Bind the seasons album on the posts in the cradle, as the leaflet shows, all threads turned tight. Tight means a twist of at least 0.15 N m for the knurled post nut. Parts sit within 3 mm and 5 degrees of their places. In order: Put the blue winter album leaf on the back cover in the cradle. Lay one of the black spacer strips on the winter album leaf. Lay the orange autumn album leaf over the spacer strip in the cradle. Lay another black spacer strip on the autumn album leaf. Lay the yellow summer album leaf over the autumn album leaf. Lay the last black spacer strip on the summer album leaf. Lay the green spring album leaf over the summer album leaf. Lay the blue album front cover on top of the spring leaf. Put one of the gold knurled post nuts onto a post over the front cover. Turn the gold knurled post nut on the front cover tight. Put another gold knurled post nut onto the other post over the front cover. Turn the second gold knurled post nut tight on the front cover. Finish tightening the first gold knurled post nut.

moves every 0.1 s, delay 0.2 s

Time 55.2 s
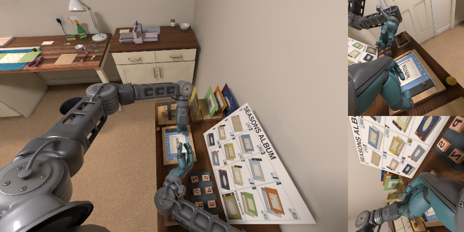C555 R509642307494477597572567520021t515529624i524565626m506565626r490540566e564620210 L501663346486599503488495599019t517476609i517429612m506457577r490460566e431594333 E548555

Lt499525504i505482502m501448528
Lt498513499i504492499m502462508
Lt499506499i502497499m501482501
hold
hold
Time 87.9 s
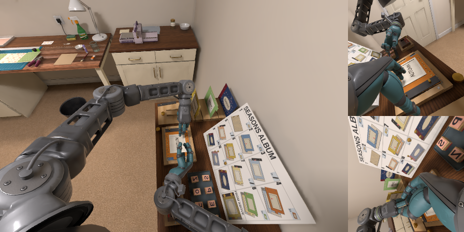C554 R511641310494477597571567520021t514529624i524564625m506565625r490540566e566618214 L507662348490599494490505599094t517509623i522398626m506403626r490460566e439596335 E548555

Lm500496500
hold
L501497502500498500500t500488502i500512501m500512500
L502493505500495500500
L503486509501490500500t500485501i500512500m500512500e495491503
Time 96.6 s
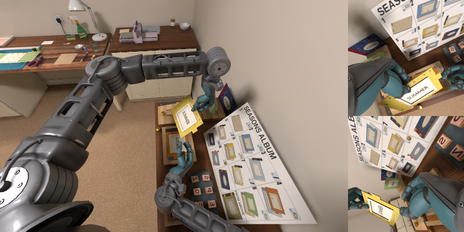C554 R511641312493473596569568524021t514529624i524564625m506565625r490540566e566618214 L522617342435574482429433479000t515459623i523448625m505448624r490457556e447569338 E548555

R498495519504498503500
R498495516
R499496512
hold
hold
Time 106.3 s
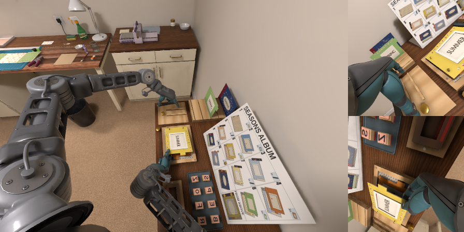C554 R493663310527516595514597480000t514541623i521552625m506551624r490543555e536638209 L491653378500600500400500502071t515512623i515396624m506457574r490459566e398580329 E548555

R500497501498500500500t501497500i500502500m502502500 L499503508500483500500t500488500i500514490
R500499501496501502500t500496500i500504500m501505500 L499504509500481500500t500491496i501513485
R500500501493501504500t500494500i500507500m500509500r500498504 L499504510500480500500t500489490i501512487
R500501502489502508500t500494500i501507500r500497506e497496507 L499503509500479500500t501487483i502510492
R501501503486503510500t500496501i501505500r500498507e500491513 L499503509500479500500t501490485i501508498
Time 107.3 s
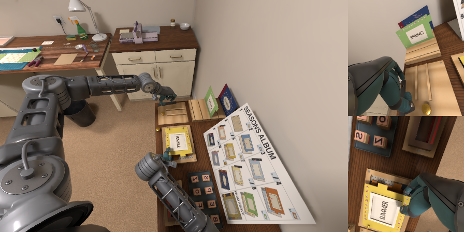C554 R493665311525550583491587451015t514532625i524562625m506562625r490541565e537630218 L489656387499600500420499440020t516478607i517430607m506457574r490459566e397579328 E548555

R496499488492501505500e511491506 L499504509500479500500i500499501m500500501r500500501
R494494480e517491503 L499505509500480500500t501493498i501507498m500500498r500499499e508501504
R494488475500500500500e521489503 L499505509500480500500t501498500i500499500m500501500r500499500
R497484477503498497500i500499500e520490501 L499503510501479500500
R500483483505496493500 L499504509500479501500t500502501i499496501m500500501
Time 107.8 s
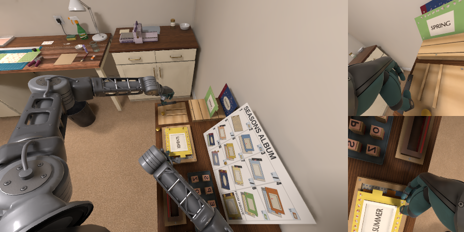C554 R491663303522561576484579441015t514532625i524562625m506562625r490541566e544625222 L489658392500600500446500416013t517473605i518435607m506456573r490459565e400580330 E548555

R504485493508495490500 L499504509500479500500r500501500
R508489500510494487500e508496499 L499504510500480500500
R511492505511493486500e508496499 L499504509500480500500
R511493505512492486500e507500496 L499504509500480501500
R512492506512492486500e505506492 L499504509500479501500
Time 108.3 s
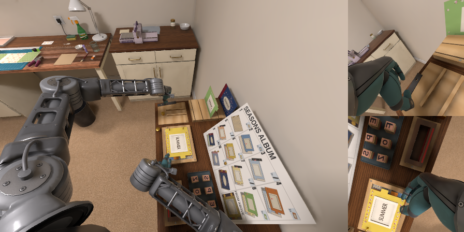C554 R494655300524545586504588453015t514532625i524561625m506562625r490541566e550622222 L488660396499600500479500402017t517475606i517431608m506457574r490460566e406583332 E548555

R512492505512492485500e502511488 L499504510501480500500
R512492505512493485500e502513486 L499505509501481500500
R511492505512493486500e502513484 L499507508500482500500
R512492506512493486500e503513483 L500510506500486500500
R512492506512493486500t501497500i500504500m500503501e505511483 L500514504500491500500
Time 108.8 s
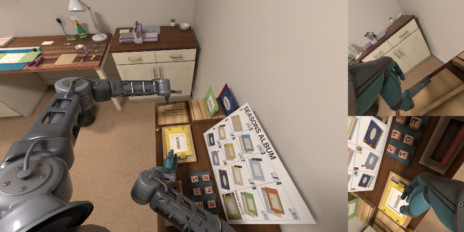C554 R500650304520520596531591474015t514532625i524561625m506562625r490541566e552627216 L487663401499600500514500401017t517475606i517431608m506457574r490460566e414587334 E548555

R512493505512492485500e510504488 L499516502500496501500
R512492505512492485500i500503500 L500513500
R513492506512493485500t500499500m500501500 L500508500
R513492507512493486500 L500503500500500500500
R512492506512492486500
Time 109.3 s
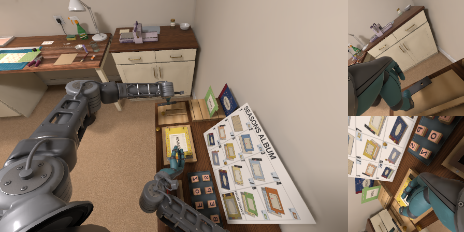C554 R506645307509496600556583498021t515529625i524565625m506564626r490541566e557627211 L487669402499600500522500402017t517475606i517431608m506457574r490460566e418589335 E548555

R512493506511493487500
R511494505509494489500
R508495504507496492500
R504497502504498495500
hold
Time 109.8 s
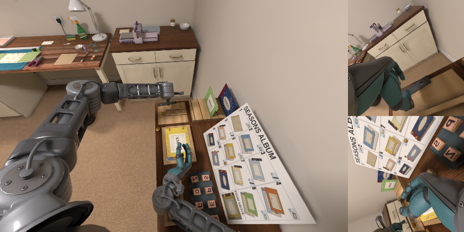C555 R509642307495478597571568519021t515529625i524565625m506565625r490541566e563623208 L485670400499600500522500402017t517475606i517431608m506457574r490460566e416590333 E548555

L500500500
hold
hold
L501505501
R500500500 L502510501
L502515501500500499500
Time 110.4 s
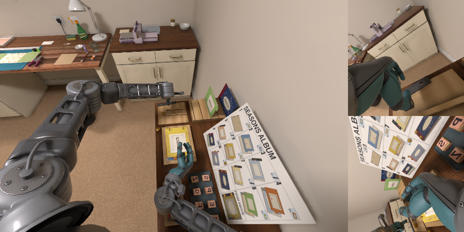C555 R509642307494477597572567520021t515529625i524565625m506565625r490541566e563622208 L486670400499600500522500402017t517475606i517431608m506457574r490460566e417591333 E548555

L502517501
L501516501
L501512500t500495500i500505500
hold
hold
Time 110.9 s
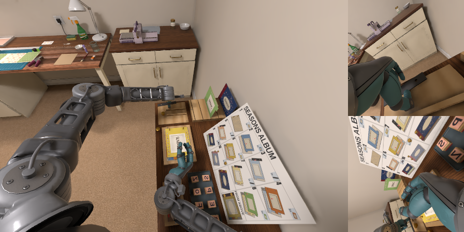C554 R511641309494477597572567520021t515529625i524565625m506565625r490541566e565621211 L488677403500600500522500402016t517475606i517432608m506457574r490460566e421593334 E548555

Li501505500
Lt500499500i500505500
Lt501498500i501505500
Lt500501499i500501499
L500501500t500498498i500502498m500500498r500499498
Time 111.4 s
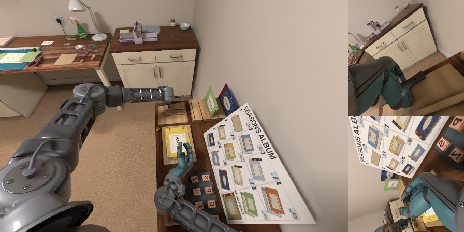C555 R509642307494477597572567520021t515529625i524565625m506565625r490541566e563622208 L486678400500600500522500402009t517471607i518438608m506457574r490460566e419594332 E548555

Lt500496498i500503498m500500497r500500497
L500498500t501495499i501504499m500500497
L500494500m500500497r500500497
L500487500i501505498m500500497r500500497
L500479500t500496498m500500497
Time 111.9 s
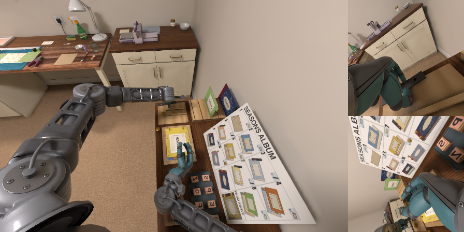C555 R509642307494477597572567520021t515529625i524565625m506565625r490541566e563622208 L486677400500600500522500402008t518470607i518438608m506457571r490460563e419594332 E548555

L500473498500504500500m500500497r500500497
L501472494500510500500
L502478489500518500500m500500497r500499497
L503486485500525500500
L503493483500529500500m500500497r500499498e476487495
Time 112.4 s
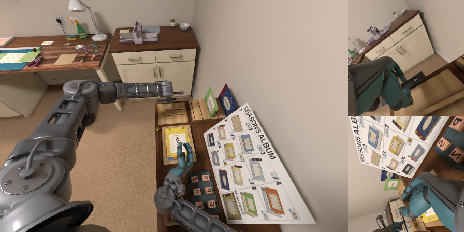C555 R509642307494477597572567520021t515529625i524565625m506565625r490541566e563622208 L487666398500600500509500400008t518470607i518438608m506456566r490460558e412589332 E548555

L503497481500531500500e476486494
L504498481500532499500
L504499481500533500500m500499499r500498499
L504498481500533500500
L504497481500532500500
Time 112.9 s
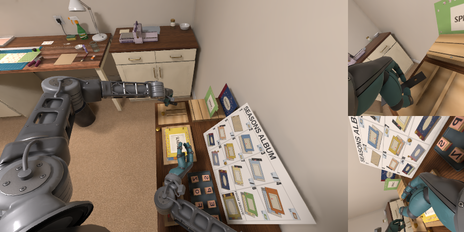C554 R511641309494477597572567520021t515529625i524565625m506565625r490541566e565621211 L491663391499600501456500410008t518470607i518438608m506456563r490458556e403582331 E548555

L504497481500532499500
L504498481500532499500
L504498481500533500500
L503498482500533500500
L504498482500533500500
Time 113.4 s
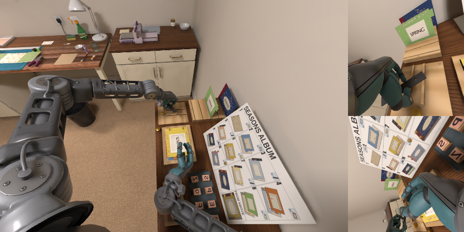C554 R511641309494477597572567520021t515529625i524565625m506565625r490541566e565621211 L493662381500600501415500447009t518470607i518438608m506455563r490457556e398580329 E548555

L504499481500533500500
L505500480500533500500
L504500480500533500500
L504500481500533500500
L504501481500533500500
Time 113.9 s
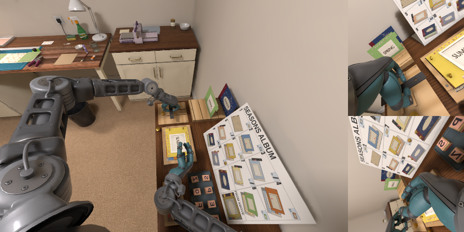C554 R511641310494477597572567520021t515529625i524565625m506565625r490541566e565621211 L495661372500600501400500502009t518470607i518438608m506455563r490457556e400581330 E548555

L504502481500533500500e516505506
L504501481500533501500
L504501482500533501500
L504501481500532500500
L504502480500532500500
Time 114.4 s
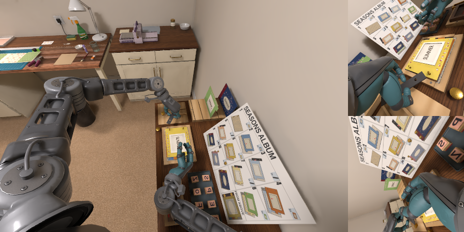C554 R511641310494477597572567520021t515529625i524565625m506565625r490541566e565621211 L497661362500600500417500556009t518470607i518438608m506455563r490457556e408585333 E548555

L504501481500532500500
L505501482500533500500
L504501482500532501500e525504505
L504502482501530501500e522502504
L503503484500526500500e519502503
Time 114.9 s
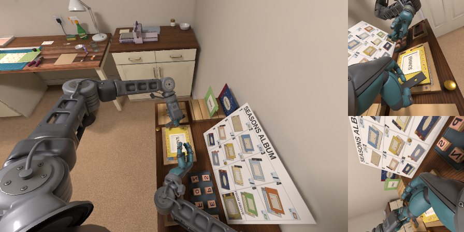C554 R511641310494477597572567520021t515529625i524565625m506565625r490541566e565621211 L499662352500600500461500592009t518470607i518438608m506455563r490457556e419588335 E548555

L502504488500519500500
L501504493500512501500
L501503497
hold
hold
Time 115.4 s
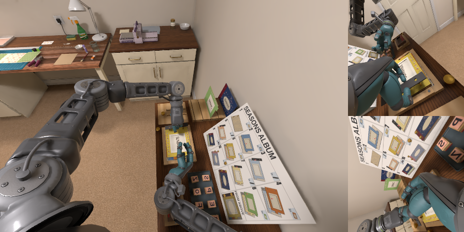C554 R511641310494477597572567520021t515529625i524565625m506565625r490541566e565621211 L500664347500600500490499599009t518470607i518438608m506455563r490457556e426589336 E548555

hold
L500503500500501502500
L500505500500502504500
L501507500499502505500
L501507501499502505500
L500506501
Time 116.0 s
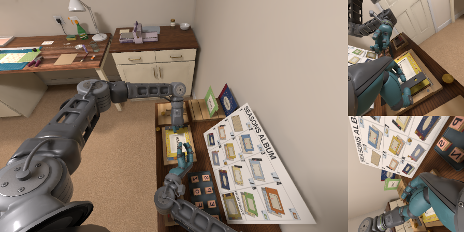C554 R511641309494477597572567520021t515529625i524565625m506565625r490541566e565621211 L500665347496600500491499600009t518470607i518438608m506455563r490457556e429590336 E548555

L500504500
L499504500
L500504500
L500504500
L500503500t499496497
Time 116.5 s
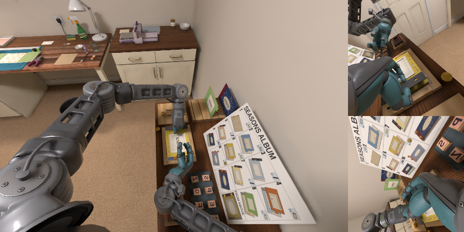C554 R511641310494477597572567520021t515529625i524565625m506565625r490541566e565621211 L500668348492600500493500600009t518470607i518438608m506455563r490457556e431592336 E548555

L500504500
L500504500
L500503500
hold
hold
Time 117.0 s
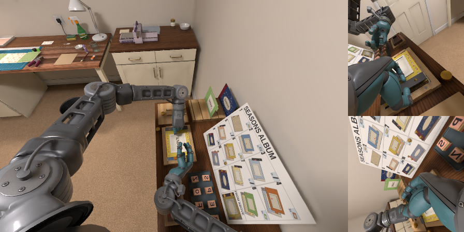C554 R511641310494477597572567520021t515529625i524565625m506565625r490541566e565621211 L500670347492600500493500600009t517470607i518437608m506455563r490457556e431592336 E548555

L500497500
L500493500
L500490500
L500491500500500501500
L501495500500500505500
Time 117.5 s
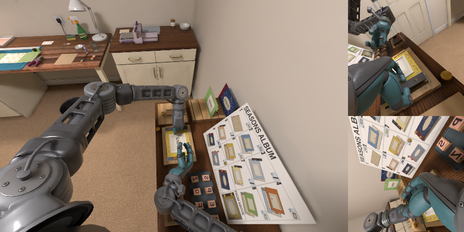C555 R509642307494477597572567520021t515529625i524565625m506565625r490541566e563622208 L498669345493600500493500600009t517470606i518437608m506455563r490457556e429593334 E548555

L501499500499499508500
L501501500499499507500
hold
hold
hold
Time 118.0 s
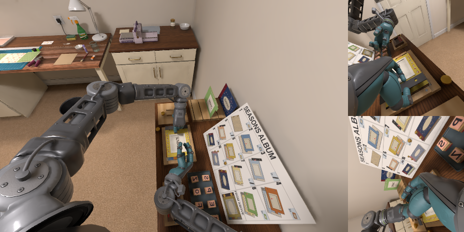C555 R509642307494477597572567520021t515529625i524565625m506565625r490541566e563622208 L498667345484599499492500600008t517470606i518437608m506455563r490457556e433593334 E548555

hold
L500502500500499499500
L500503500
L500504500500499499500
L500503500
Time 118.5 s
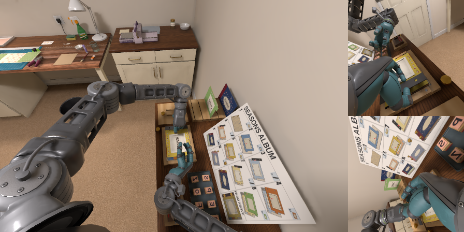C555 R509642307494477597572567520021t515529625i524565625m506565625r490541566e563622208 L498668345485599499491500600008t517470606i518437608m506455563r490457556e432593334 E548555

L500504500
L501504500
L500503500
L499503500
hold
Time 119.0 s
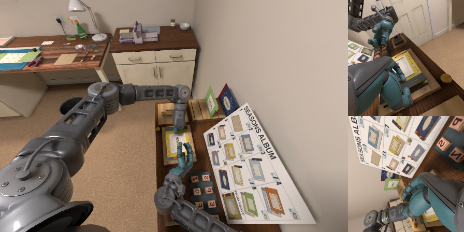C554 R511641309494477597572567520021t515529625i524565625m506565625r490541566e565621211 L500669347485599498490500600008t517470606i518437608m506455563r490457556e434593336 E548555

L500502500
L501501500
hold
hold
hold
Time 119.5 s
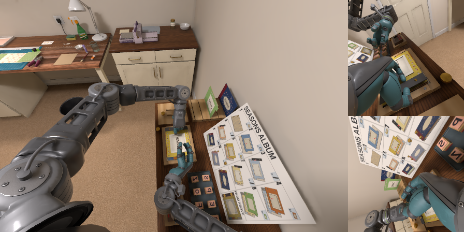C555 R509642307494477597572567520021t515529625i524565625m506565625r490541566e563622208 L498670345485599499491500600008t517470606i518437608m506455563r490457556e433594334 E548555

L500501500
hold
L500502500500500499500
L500503500t500498499i501505498
Lt500499499i500502499
Lt500501500i500499500
Lt500503500i500496500
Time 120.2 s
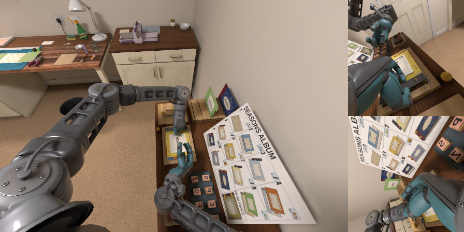C555 R509642307494477597572567520021t515529625i524565625m506565625r490541566e563622208 L498671345486599499491500600009t517470607i518437608m506455563r490457556e432595333 E548555

Lt499506500i499495500
Lt499504500i499495500m500501504r500501503
Lt500502500m500501507r500501505
Lm500501508r500501505
Lm500500506r500501505
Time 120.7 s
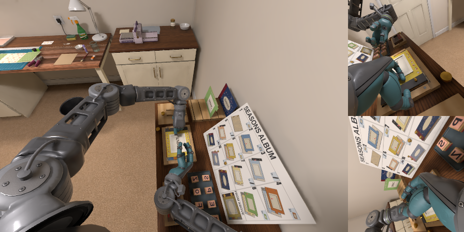C554 R511641310494477597572567520021t515529625i524565625m506565625r490541566e565621211 L500671348486599498490500600016t517475606i517432608m506456565r490457557e434594336 E548555

L500497500m500500504r500501505
L500493500m500500503r500501504
L500487500r500501503e499492503
L500483500
L500482501
